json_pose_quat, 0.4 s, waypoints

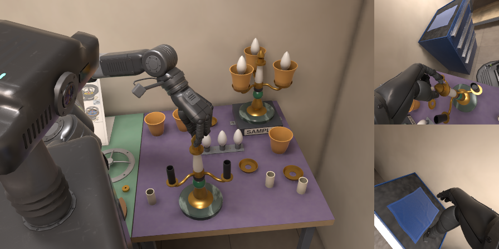R 337 -518 511, 1 0 -100, 100 0 1, 96, tips 15 -12 123, 21 106 124, 4 106 125, -13 107 122, -28 104 102. L 297 272 271, 0 0 -100, -50 86 0, 2, tips 2 -34 125, 29 -59 125, 6 -45 69, -10 -42 61, -21 -40 55. Base. Camera 91 -308 811, 24 74 -62, 93 -37 -8
{"right": {"position": [0.337, -0.518, 0.511], "rotation": [0.001, 0.707, 0.707, 0.002], "gripper": 0.096, "thumb": [0.015, -0.012, 0.123], "index": [0.021, 0.106, 0.124], "middle": [0.004, 0.106, 0.125], "ring": [-0.013, 0.107, 0.122], "little": [-0.028, 0.104, 0.102]}, "left": {"position": [0.297, 0.272, 0.271], "rotation": [0.000, -0.261, 0.965, 0.001], "gripper": 0.002, "thumb": [0.002, -0.034, 0.125], "index": [0.029, -0.059, 0.125], "middle": [0.006, -0.045, 0.069], "ring": [-0.010, -0.042, 0.061], "little": [-0.021, -0.040, 0.055]}, "base": [0.000, 0.000, 0.000]}

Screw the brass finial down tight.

{"right": {"position": [0.338, -0.518, 0.510], "rotation": [0.000, 0.707, 0.707, 0.002]}, "left": {"position": [0.298, 0.272, 0.270], "rotation": [0.000, -0.260, 0.965, 0.001], "gripper": 0.014, "thumb": [0.007, -0.026, 0.125], "index": [0.024, -0.068, 0.125], "ring": [-0.010, -0.042, 0.060], "little": [-0.021, -0.040, 0.056]}}
